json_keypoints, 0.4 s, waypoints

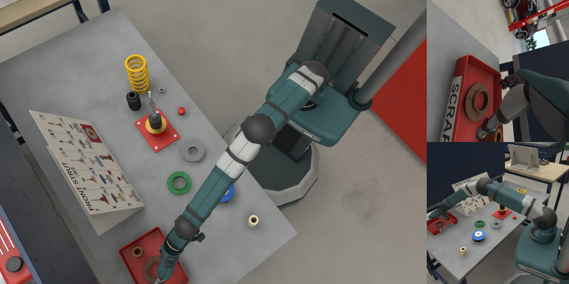R 830 -8 65, 25 -38 -89, 86 51 2, 96, tips 15 -12 123, 21 106 124, 4 106 126. Base. Camera 825 138 1372, -33 -21 -92, -64 77 6
{"arm": {"points": [800.3, 38.0, 172.2, 780.2, -37.1, 63.9, 880.1, 21.8, 66.6], "thumb": [15.4, -12.3, 123.0], "index": [21.2, 105.5, 124.3], "middle": [3.8, 106.4, 125.8]}, "base": [0.0, 0.0, 0.000]}

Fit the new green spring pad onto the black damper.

{"arm": {"points": [766.2, 5.2, 194.4, 736.5, -45.2, 74.7, 845.8, -8.9, 88.4], "thumb": [15.3, -11.7, 123.3], "index": [21.2, 105.4, 124.4], "middle": [3.8, 106.6, 125.8]}, "base": [-0.1, 0.0, 0.000]}
